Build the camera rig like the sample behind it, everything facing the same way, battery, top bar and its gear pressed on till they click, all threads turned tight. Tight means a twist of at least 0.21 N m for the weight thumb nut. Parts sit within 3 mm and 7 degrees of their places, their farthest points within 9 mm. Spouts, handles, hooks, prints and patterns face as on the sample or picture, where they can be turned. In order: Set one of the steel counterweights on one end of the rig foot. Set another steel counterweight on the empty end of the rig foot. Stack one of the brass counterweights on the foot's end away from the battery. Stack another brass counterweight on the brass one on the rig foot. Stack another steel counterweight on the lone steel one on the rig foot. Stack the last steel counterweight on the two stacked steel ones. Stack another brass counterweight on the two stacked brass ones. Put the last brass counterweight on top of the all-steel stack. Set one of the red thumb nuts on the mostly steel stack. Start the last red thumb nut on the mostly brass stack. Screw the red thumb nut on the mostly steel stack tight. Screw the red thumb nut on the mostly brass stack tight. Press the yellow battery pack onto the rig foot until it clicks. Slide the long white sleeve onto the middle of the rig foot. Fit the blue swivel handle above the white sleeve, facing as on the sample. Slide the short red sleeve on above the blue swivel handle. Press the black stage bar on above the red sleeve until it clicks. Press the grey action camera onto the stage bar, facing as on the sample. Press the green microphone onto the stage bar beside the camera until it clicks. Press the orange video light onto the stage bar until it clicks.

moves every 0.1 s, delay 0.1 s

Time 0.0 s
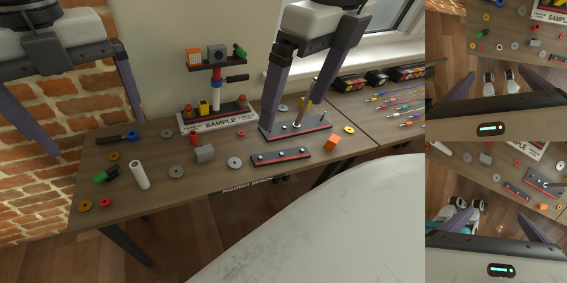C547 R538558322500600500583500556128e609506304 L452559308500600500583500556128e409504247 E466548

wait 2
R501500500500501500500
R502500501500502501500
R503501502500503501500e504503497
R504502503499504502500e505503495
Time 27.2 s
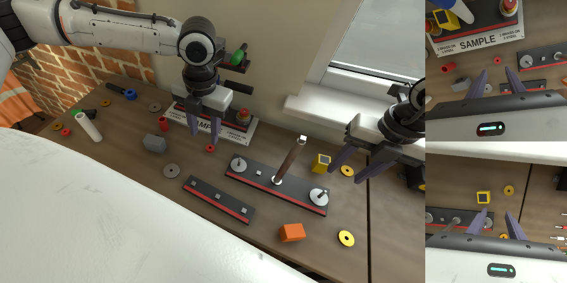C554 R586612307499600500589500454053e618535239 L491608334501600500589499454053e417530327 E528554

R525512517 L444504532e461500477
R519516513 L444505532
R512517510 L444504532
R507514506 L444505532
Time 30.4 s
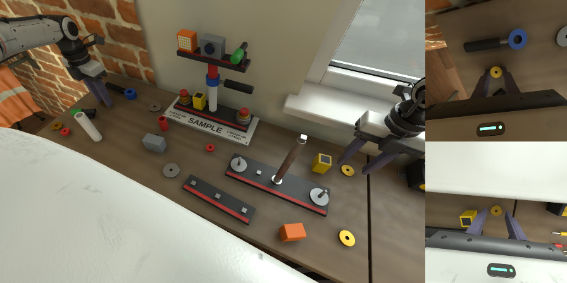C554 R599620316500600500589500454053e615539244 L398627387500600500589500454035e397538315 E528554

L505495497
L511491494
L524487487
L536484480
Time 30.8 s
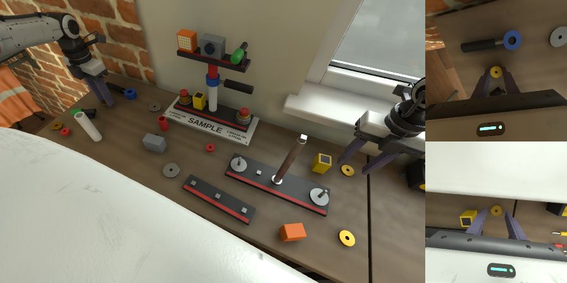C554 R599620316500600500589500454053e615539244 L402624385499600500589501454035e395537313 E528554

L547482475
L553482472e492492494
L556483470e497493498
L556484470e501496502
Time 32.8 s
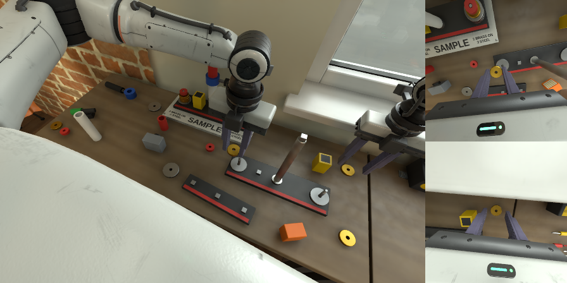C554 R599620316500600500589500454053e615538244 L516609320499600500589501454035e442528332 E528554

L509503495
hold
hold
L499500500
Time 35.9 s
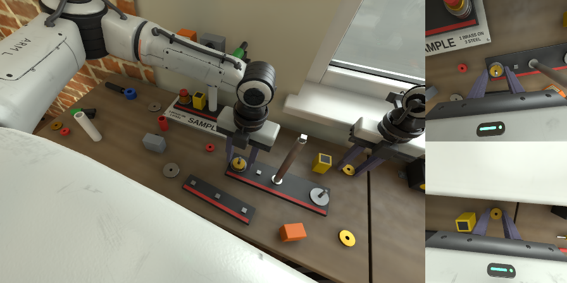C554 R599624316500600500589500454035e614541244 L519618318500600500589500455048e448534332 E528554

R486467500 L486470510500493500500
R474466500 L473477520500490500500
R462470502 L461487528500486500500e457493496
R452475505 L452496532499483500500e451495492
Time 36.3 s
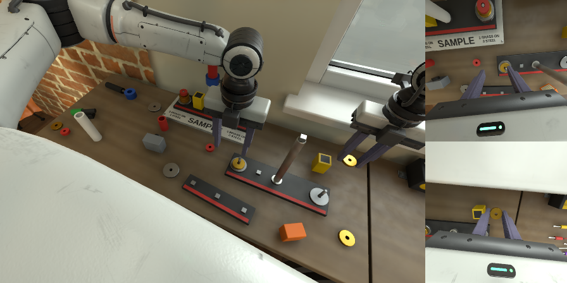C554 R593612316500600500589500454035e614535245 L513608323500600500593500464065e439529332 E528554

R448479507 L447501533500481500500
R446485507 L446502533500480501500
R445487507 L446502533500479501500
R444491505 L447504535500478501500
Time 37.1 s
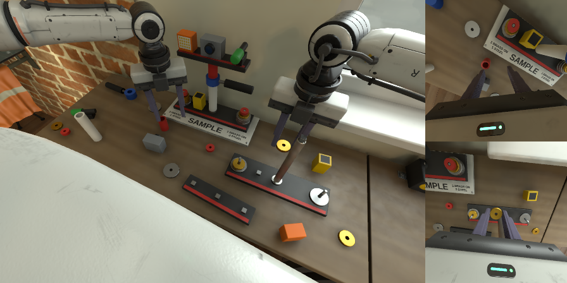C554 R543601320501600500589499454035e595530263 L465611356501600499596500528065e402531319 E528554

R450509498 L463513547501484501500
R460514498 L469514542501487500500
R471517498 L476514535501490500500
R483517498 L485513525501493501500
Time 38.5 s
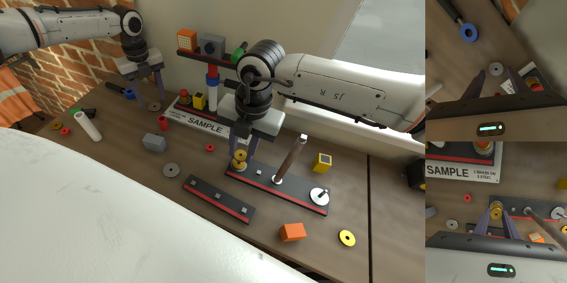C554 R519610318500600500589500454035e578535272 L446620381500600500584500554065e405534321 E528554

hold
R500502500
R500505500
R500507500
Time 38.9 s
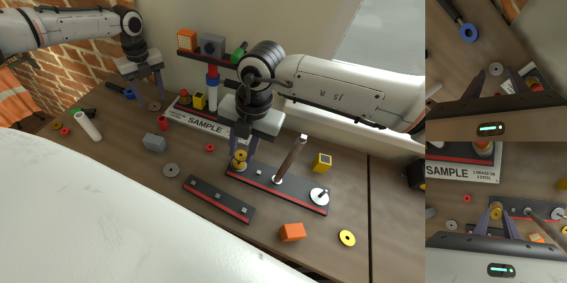C554 R520611319500600500589500454035e578535272 L446620381500600500584500554065e405534321 E528554

R500508500
R500507500
R500504500
hold
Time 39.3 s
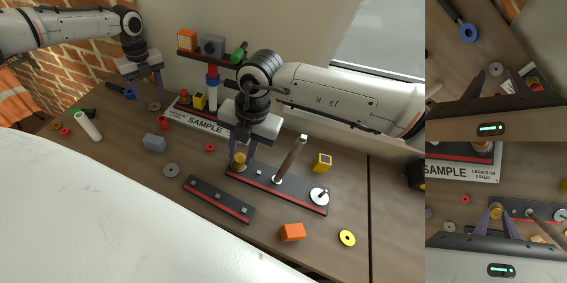C554 R520614318500600500589500454035e578537272 L446620381500600500584500554065e405534321 E528554

hold
R500503500 L500505500
R500507500 L500510500
R500510500 L501513500
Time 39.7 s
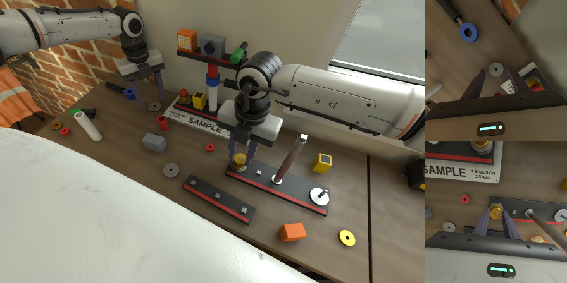C554 R520615319500600500589500454035e577537272 L446621381500600500584500554065e405535321 E528554

R500510500 L501513500
R500507500 L500509500
R500504500500500500513 L500505500500500500460
L500502500500500500460
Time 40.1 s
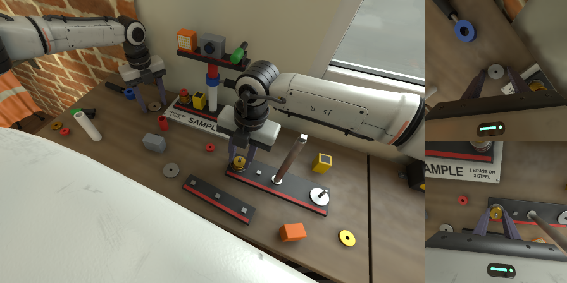C554 R520619318500600500589500454035e577540272 L446626381500600500584500554065e406537321 E528554

L500500500500500500460
L500500500
L500500500500500500460
L500500500500500500490
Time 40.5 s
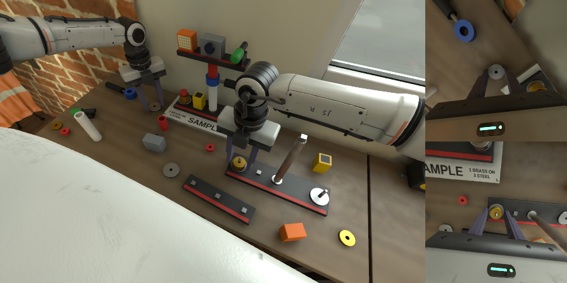C554 R520619318500600500589500454048e577540272 L446627381500600500584500554046e406537322 E528554

R500498500 L500498500500500500490
R500490500 L501491498500500500490e497492498
R501480498500500500505 L504481494
R506468491 L512473484
R512461482 L521468473
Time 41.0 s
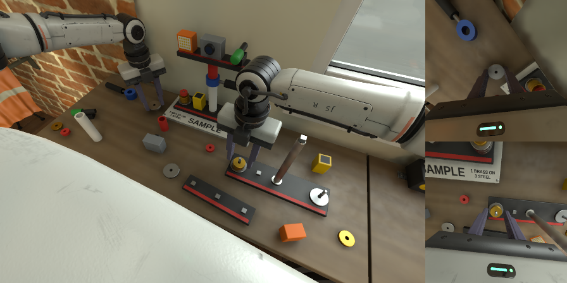C554 R520615318500600500589500454048e578538271 L447623380500600500584500554046e405535321 E528554

R521462470 L529470462500500500500
R530468458 L534475454
R536476452 L538479451
R539483450 L539483450e504492502
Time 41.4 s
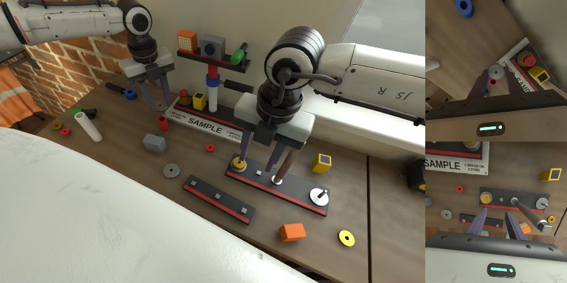C554 R527601308500600501589500454053e592529265 L457612367500600501584500554046e401531318 E528554

R542487450e544489459 L540487450e512491507
R545489452 L541488450e519493511
R547490455 L543490451e525494514
R551491458 L544492451e529493515
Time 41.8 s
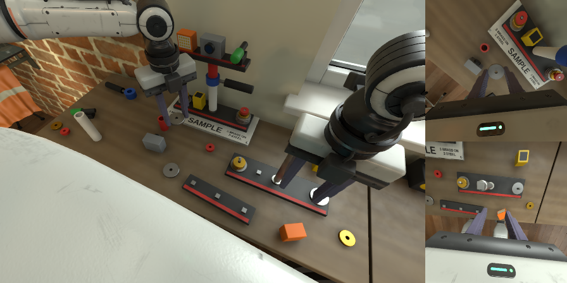C554 R547592284500600501589501454053e612524246 L476604343500600501584500554046e405527321 E528554

R554492462 L544494452
R555494464 L545495453
R555496464 L546496454
R553498463e510507428 L547498455
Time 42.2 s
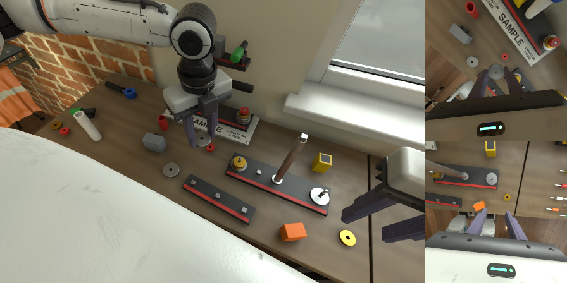C554 R570588267500600501589501454053e627524218 L496600322499600500584500554046e422524328 E528554

R546500466e503504434 L549499457
R539500471 L551500460
R528500479 L553502463e563499496
R519500486 L556503467e563500490
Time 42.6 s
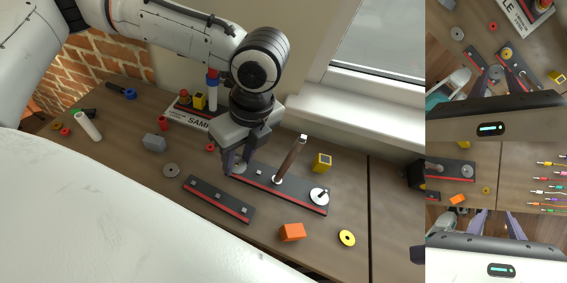C554 R590588253499600500589501454053e629528189 L517600303499600500584501554046e449523331 E528554

R510500493500500499500 L559504474e562503484
L561506481e557506480
L562507491
L561508501
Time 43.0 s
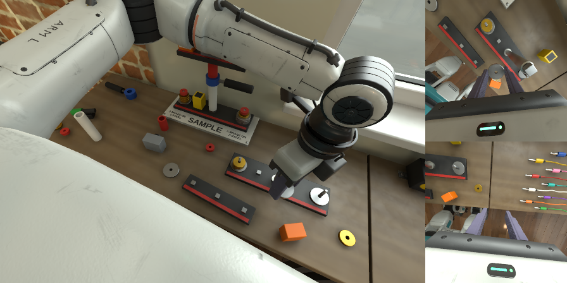C554 R595588249500600500589500454053e628529182 L543602291499600500584501554046e477524325 E528554

R500501500 L553511509
L543512513
L528513512
L516512509
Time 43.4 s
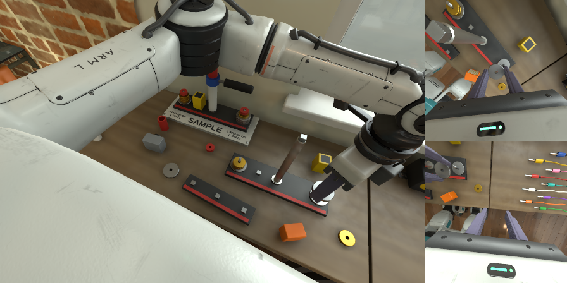C554 R595588249500600500589500454053e628529182 L566607293499600499584501554046e495530314 E528554

L507507507
hold
hold
hold
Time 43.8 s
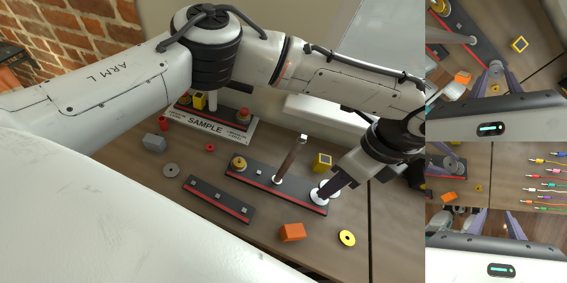C554 R595588249500600500589500454053e628529182 L571610295500600500584500554046e498533311 E528554

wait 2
L500501500
L500503500
L499506500
L499507500
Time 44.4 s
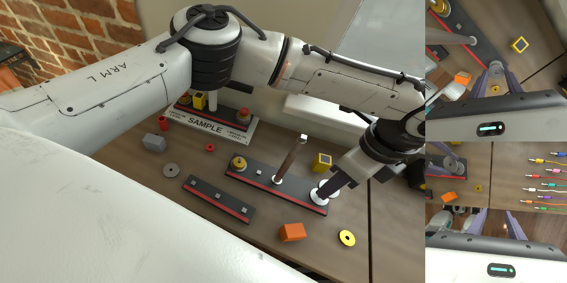C554 R595588249500600500589500454053e628529182 L570611295500600500584500554046e498533311 E528554

L500508500
L501507500
L500504500
hold
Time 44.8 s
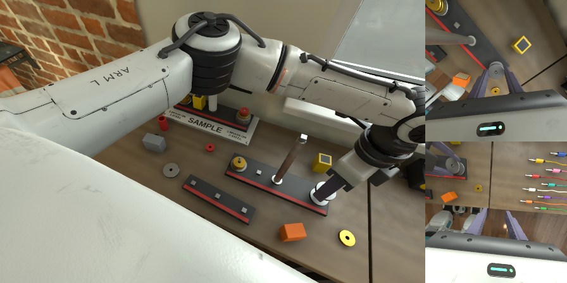C554 R595588249500600500589500454053e628529182 L570614295500600500584500554046e498535311 E528554

hold
hold
L500505500
L500511500e501504499
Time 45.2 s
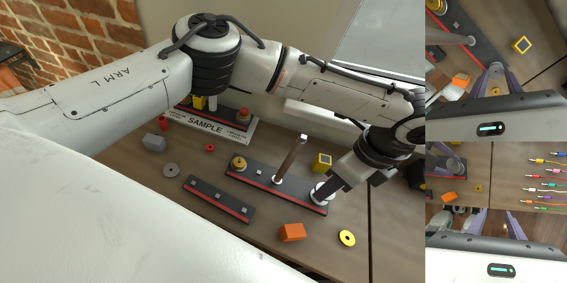C554 R595588249500600500589500454053e628529182 L570615295500600500584500554046e498535311 E528554

L500514500e502503498
L500519500e502508498
L500521500
L500516501500500500514
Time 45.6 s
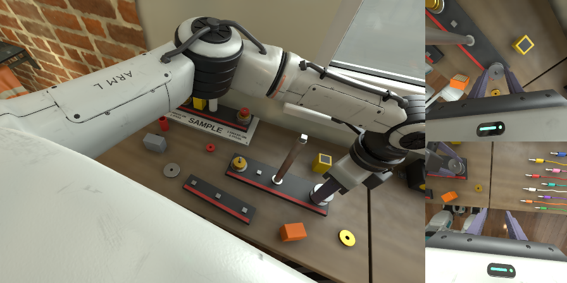C554 R595588249500600500589500454053e628529182 L571618295500600500584500554047e499536311 E528554

hold
hold
hold
hold
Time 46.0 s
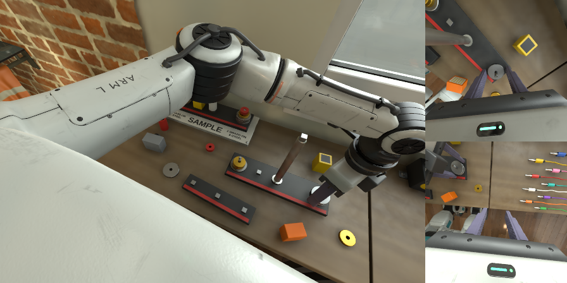C554 R595588249500600500589500454053e628529182 L570621295500600500584500554061e498538311 E528554

hold
L500498499
L500490499
L498481499500500500505
L488471497
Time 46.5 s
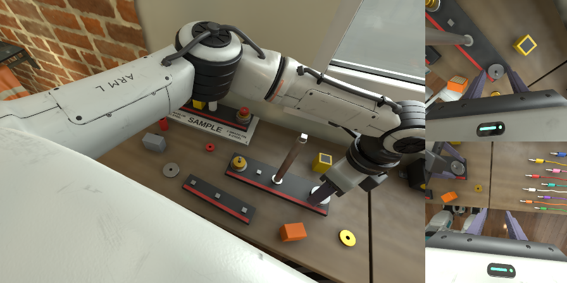C554 R595588249500600500589500454053e628529182 L570619295500600500584500554061e498537311 E528554

L475465494
L460465491e471474522
L447469490e461475525
L439480493e455484525
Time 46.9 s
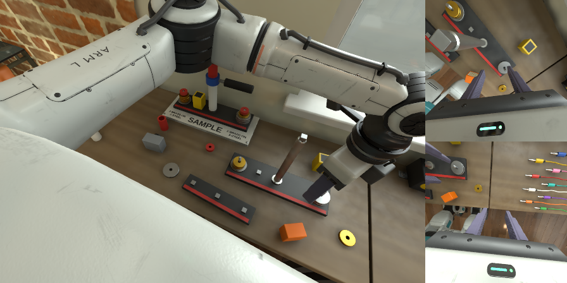C554 R595588249500600500589500454053e628529182 L560606293501600500584499554066e489528318 E528554

L434494499e450492523
L433505507e444498521
L434513513e441503517
L436517517e439507512
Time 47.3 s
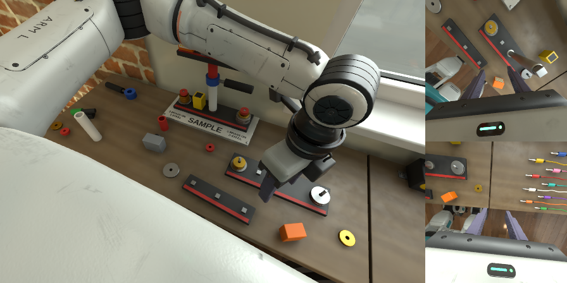C554 R595588249500600500589500454053e628529182 L532601292501600501584498554066e467523328 E528554

L437518521e436508506
L438517523
L439517525
L439517525
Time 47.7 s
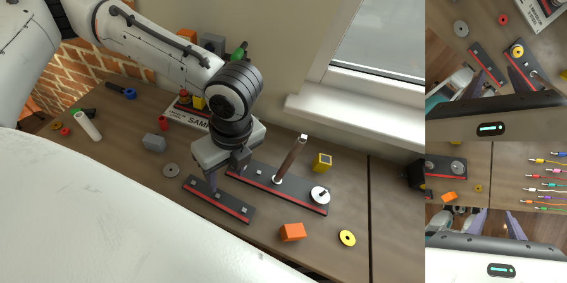C554 R595588249500600500589500454053e628529182 L505608301501600500584499554066e437526331 E528554

L441517525e433506478
Re500500501 L449516522e443506475
L457514519e455506475
L470513514
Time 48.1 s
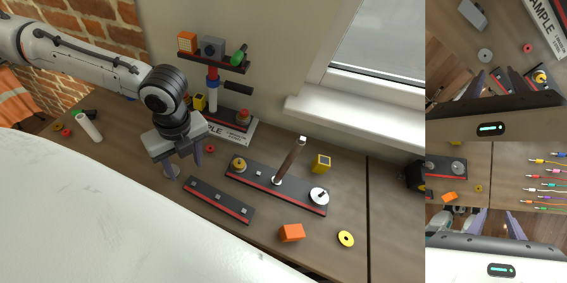C554 R595589249500600500589500454053e628529182 L480616311501600500584499554066e407531322 E528554

L482510509
L491506504
L497502502
hold
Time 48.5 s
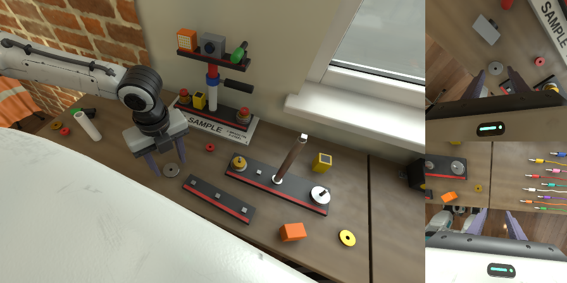C554 R595588249500600500589500454053e628529182 L470620315501600500584500554066e398532316 E528554

hold
L500505500
L499510500
L499513499
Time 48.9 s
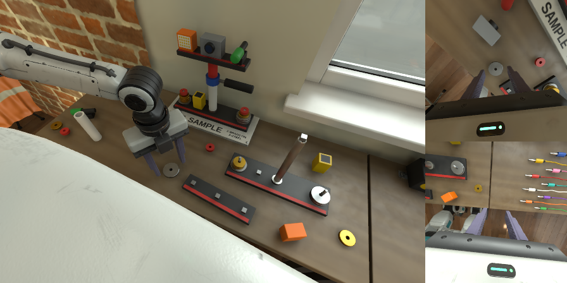C554 R595588249500600500589500454053e628529182 L470621315500600500584500554066e398532316 E528554

L500513500
L500509500
L500505500500500500460
L501502500500500500460
